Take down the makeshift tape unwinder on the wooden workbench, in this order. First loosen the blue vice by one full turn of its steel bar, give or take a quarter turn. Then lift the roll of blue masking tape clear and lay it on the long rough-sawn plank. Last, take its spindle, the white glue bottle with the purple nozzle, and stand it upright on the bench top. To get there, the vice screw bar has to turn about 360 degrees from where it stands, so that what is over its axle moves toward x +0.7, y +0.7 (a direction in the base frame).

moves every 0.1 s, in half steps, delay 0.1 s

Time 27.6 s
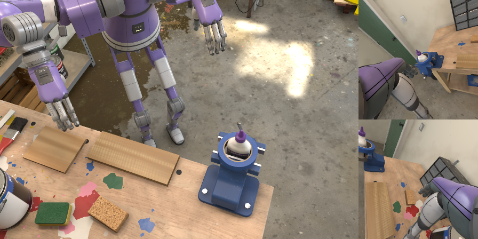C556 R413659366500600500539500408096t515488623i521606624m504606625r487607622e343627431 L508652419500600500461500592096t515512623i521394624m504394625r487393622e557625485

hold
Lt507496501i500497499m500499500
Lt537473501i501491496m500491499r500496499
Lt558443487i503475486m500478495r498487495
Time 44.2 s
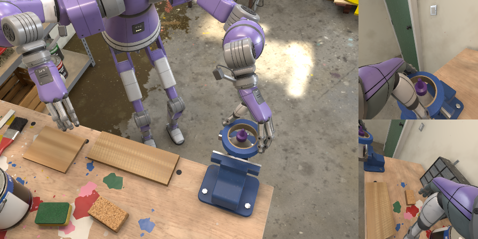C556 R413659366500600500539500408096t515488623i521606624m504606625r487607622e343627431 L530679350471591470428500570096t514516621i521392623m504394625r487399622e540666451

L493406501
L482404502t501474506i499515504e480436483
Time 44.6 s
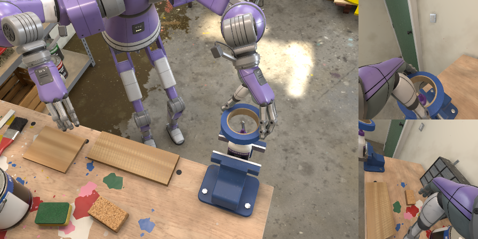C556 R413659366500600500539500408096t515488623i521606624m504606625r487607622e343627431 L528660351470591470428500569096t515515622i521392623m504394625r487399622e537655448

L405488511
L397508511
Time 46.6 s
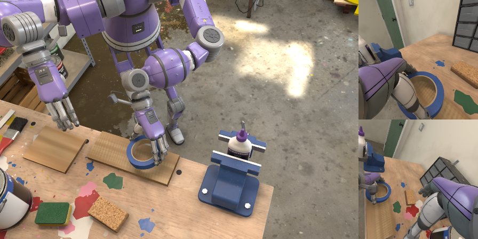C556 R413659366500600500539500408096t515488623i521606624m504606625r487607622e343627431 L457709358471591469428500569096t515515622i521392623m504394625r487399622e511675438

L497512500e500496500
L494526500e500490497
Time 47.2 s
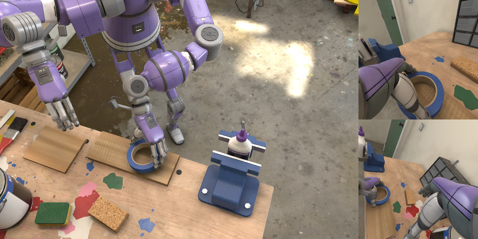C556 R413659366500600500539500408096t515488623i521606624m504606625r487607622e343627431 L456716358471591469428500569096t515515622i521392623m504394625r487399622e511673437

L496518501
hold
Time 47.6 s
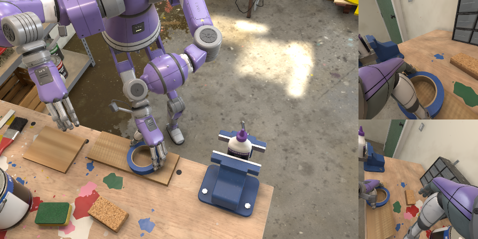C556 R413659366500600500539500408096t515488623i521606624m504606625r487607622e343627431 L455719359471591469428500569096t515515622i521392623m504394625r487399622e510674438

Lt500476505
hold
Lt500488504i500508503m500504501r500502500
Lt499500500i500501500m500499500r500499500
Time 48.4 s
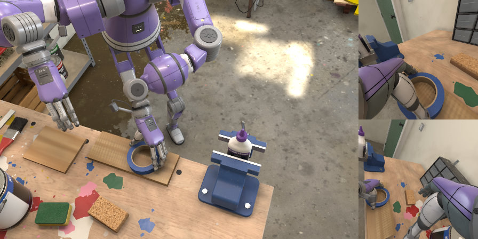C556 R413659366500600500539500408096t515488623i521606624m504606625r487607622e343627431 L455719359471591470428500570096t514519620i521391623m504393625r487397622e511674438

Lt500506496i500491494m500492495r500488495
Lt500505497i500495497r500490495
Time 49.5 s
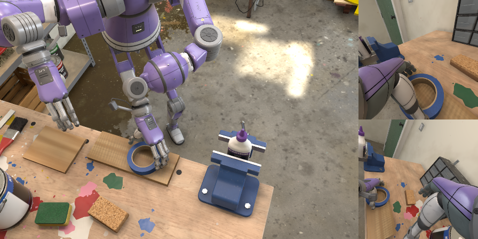C556 R413659366500600500539500408096t515488623i521606624m504606625r487607622e343627431 L455716359471591470428500570096t515522618i521386618m504385620r487384616e511673437

L500460500
L500472500
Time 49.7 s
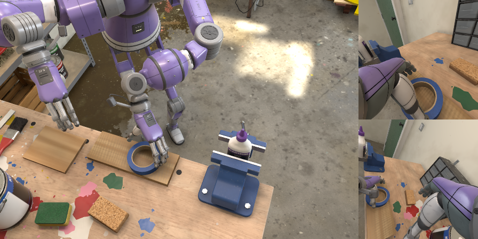C556 R413659366500600500539500408096t515488623i521606624m504606625r487607622e343627431 L455711359471591469428500570096t515522618i521386618m504384620r487384616e511671437

L500486500
hold
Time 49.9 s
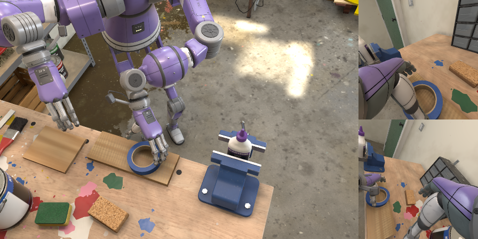C556 R413659366500600500539500408096t515488623i521606624m504606625r487607622e343627431 L455708359471591469428500569096t515522618i521386618m504384620r487384616e511670437

hold
L516494504499496501500t500495503i500500501m500502502r500502502e514492503
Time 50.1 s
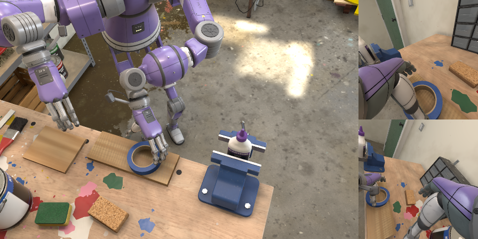C556 R413659366500600500539500408096t515488623i521606624m504606625r487607622e343627431 L455708359471591470428500570096t515522618i521386618m504384620r487384616e511669437

L533486510494490503500t500489505i500505504m500508505r500508505e531492508
L555476518490484504500t500486506i500510506m500512505r500512505e551494516
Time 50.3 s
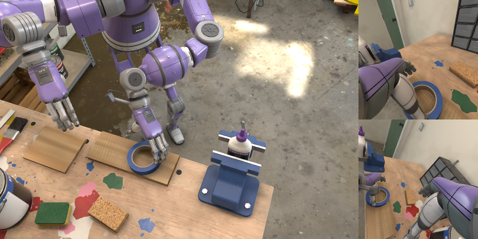C556 R413659366500600500539500408096t515488623i521606624m504606625r487607622e343627431 L456707359471590469427500569096t515521619i521385618m504385620r487384616e512669437

L571468522486480506500t500487504i500512506m500513504r500513503e562498525
L587462526485478507500t500489502i500513504m500512501r500511501e571496530
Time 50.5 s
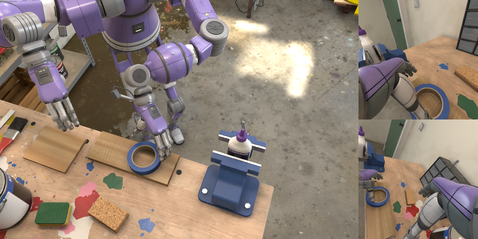C556 R413659366500600500539500408096t515488623i521606624m504606625r487607622e343627431 L461705360471589464424501565096t515513622i521389622m504391624r487391620e517668438

L591460527485476507500i500511501m500511500r500511500e570498535
L595458526482474507500t500498500i500510500m500512500r500513500e567496538
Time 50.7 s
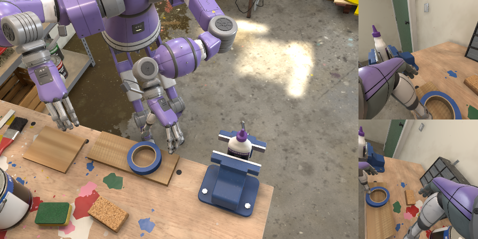C556 R413659366500600500539500408096t515488623i521606624m504606625r487607622e343627431 L470701363472586457419503558092t515505625i521397625m504399625r487399621e525668442

L594456519482474507500t501500500i500510500m500512500r500513500e563492539
L595456515482472507500t500495500i500512500m500512500r500513500e556492538
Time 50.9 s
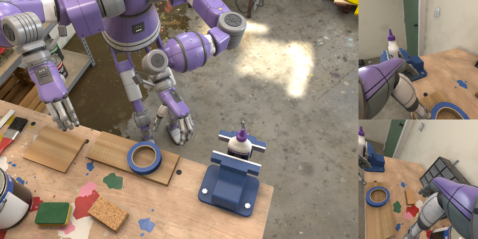C556 R413659366500600500539500408096t515488623i521606624m504606625r487607622e343627431 L480696365474582449414504550082t515502625i521405625m504406625r487406621e532668445

L595454509482474507500t500489500i500512500m500512500r500511500e547494535
L592454503483474506500i500511500m500505500r500505500e538494532
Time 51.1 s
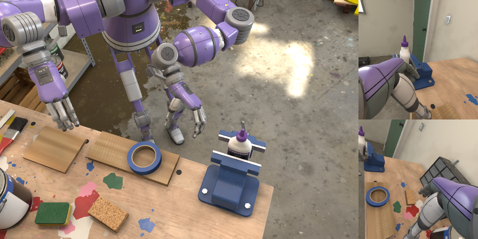C556 R413659366500600500539500408096t515488623i521606624m504606625r487607622e343627431 L490691367477577441409505541074t515502625i521412626m504414625r487415621e538667450

L592454498483474509500t500490500i500505500m500505500r500504500e533492529
L589454492483474509500t500490500i500504500e529488525
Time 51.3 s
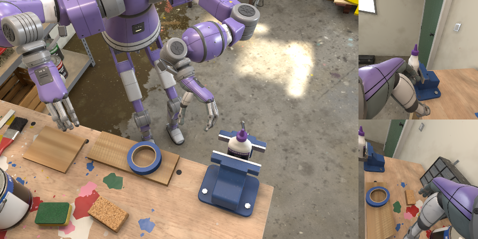C556 R413659366500600500539500408096t515488623i521606624m504606625r487607622e343627431 L500686367481573434405505532059t515494625i521419625m504420625r487420621e542666453

L592454486482472507500t500498500e526488522
L588454482483474506500t501492499i500507499m500504499
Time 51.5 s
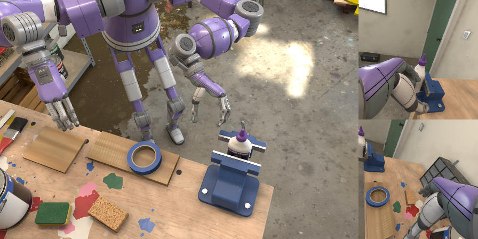C556 R413659366500600500539500408096t515488623i521606624m504606625r487607622e343627431 L510681366485568428403503523052t515489625i521421625m504422625r487422621e546665456

L578456481484478504500t500498500i500501500m500501500
L563464484487482504500t500495500i500502500m500501500
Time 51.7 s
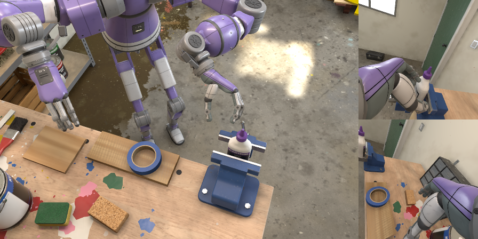C556 R413659366500600500539500408096t515488623i521606624m504606625r487607622e343627431 L519676364491563423401502514048t515487625i521424625m504423625r487422621e548664458

L545474488490486504500t499500500i500497500m500498500
L524486493i500498500m500499500
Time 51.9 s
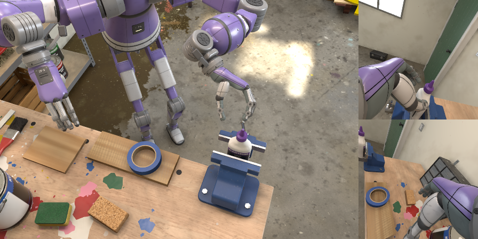C556 R413659366500600500539500408096t515488623i521606624m504606625r487607622e343627431 L526672362495559420400501507044t515484625i521425625m504424625r487422621e548663459

Lt500501500
hold
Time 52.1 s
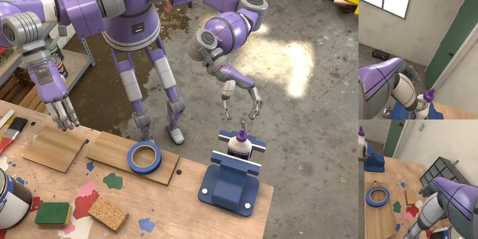C556 R413659366500600500539500408096t515488623i521606624m504606625r487607622e343627431 L529670361497558418400500504045t515483624i521424625m504423625r487422621e549663459

hold
L500510489
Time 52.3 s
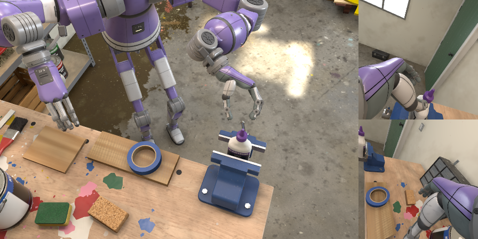C556 R413659366500600500539500408096t515488623i521606624m504606625r487607622e343627431 L529670361497557418400500504046t515484624i521423625m504423625r487422621e549663459

L500518475
L498526465e481504482
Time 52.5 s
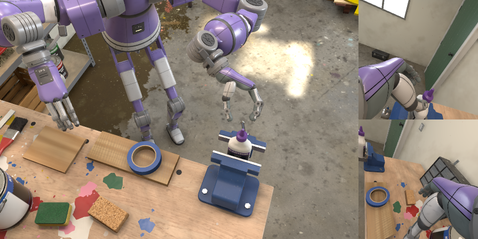C556 R413659366500600500539500408096t515488623i521606624m504606625r487607622e343627431 L530672360497558418400500504046t515484625i521423625m504423625r487422621e548663458

L498528462e480504480
L500524463
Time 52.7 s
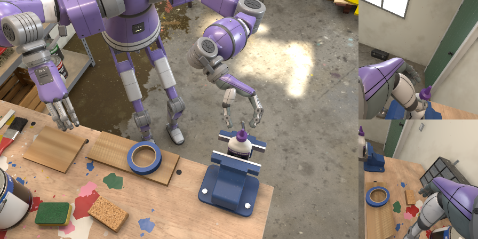C556 R413659366500600500539500408096t515488623i521606624m504606625r487607622e343627431 L529674356497558418400500504046t515484625i521423625m504423625r487422621e546664457

L500520472
L500510483
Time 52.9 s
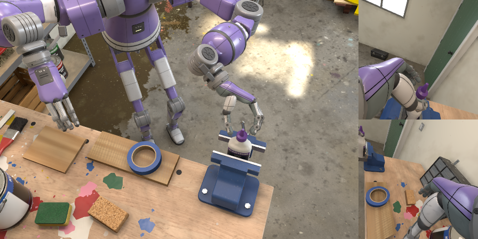C556 R413659366500600500539500408096t515488623i521606624m504606625r487607622e343627431 L529677352497558418400500504046t515484625i521423625m504423625r487422621e544665455

hold
L500502500
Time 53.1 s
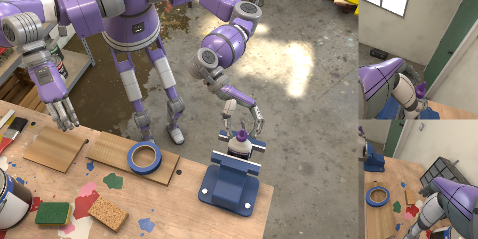C556 R413659366500600500539500408096t515488623i521606624m504606625r487607622e343627431 L529678350497558418400500504046t515484625i521423625m504423625r487422621e543665454

hold
hold
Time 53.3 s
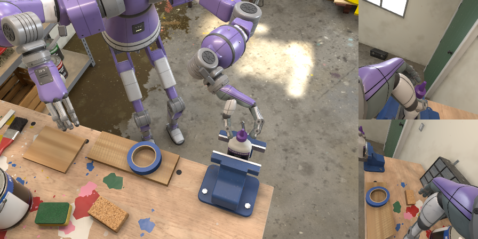C556 R413659366500600500539500408096t515488623i521606624m504606625r487607622e343627431 L529678351497558418400500504046t515484625i521423625m504423625r487422621e543665454

hold
Lt500494500i500505500m500504500r500505500
hold
Li500505500m500505500r500505500
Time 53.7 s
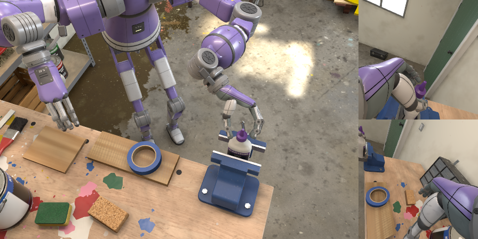C556 R413659366500600500539500408096t515488623i521606624m504606625r487607622e343627431 L529678351497557418400500504045t515483625i521424625m504423625r487423621e543666454

Lt500495500i500505500m500504500r500505500
Lt500496500i500505500m500504500r500504500
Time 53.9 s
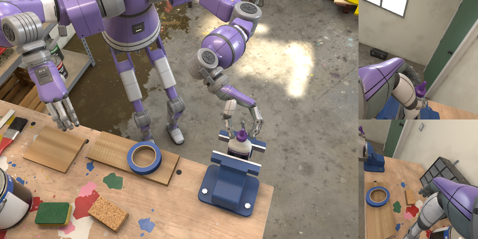C556 R413659366500600500539500408096t515488623i521606624m504606625r487607622e343627431 L529678351497557418400500504037t515479625i521428625m504427625r487427621e543666454

Lt500495500i500505500m500504500r500504500
Lt500495500i500505500m500504500r500504500
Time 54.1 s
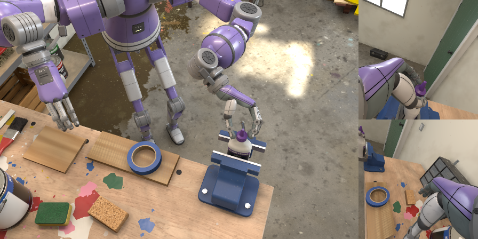C556 R413659366500600500539500408096t515488623i521606624m504606625r487607622e343627431 L529678351497557418400500504031t515476625i521431625m504429625r487430621e543666454

Lt500498500i500505500m500504500r500504500
Lt500501500i499500500m500504500r500504500
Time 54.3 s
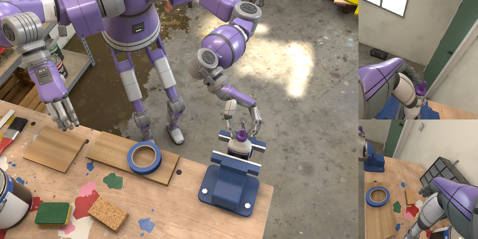C556 R413659366500600500539500408096t515488623i521606624m504606625r487607622e343627431 L529678351497557418400500504027t515475625i521433625m504432625r487432621e543666454

Lm500504500r500504500
Lt500497499i500502499m500499500r500505500
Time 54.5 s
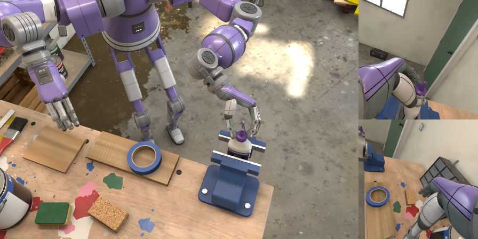C556 R413659366500600500539500408096t515488623i521606624m504606625r487607622e343627431 L529678351497557418400500504027t515475625i521434626m504434625r487434621e543665454

Lt501488498i500506499m500501500
Lt501481495i500510497m500503498
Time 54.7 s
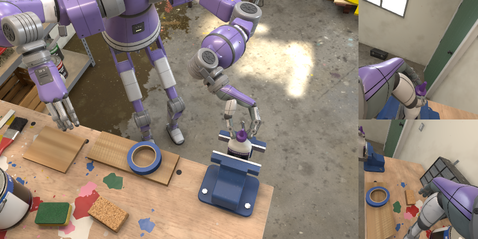C556 R413659366500600500539500408096t515488623i521606624m504606625r487607622e343627431 L529678351497557418400500504027t515476625i520434625m504434625r487437621e543665454

Lt502478494i500513497m500506498
Li500513496
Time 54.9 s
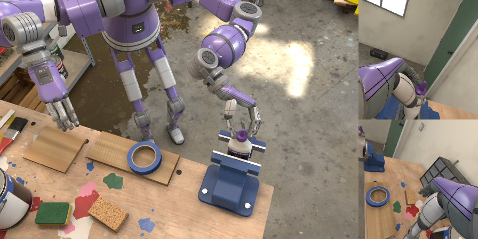C556 R413659366500600500539500408096t515488623i521606624m504606625r487607622e343627431 L529678351497558418400500504024t515473624i521434625m504433625r487439621e543665454

Lm500507498
L500494500i499513496
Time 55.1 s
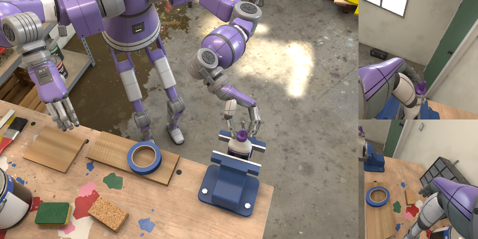C556 R413659366500600500539500408096t515488623i521606624m504606625r487607622e343627431 L529678351497558418400500504023t515472624i521434626m504434625r487439621e543666454

L500484500
L500470500
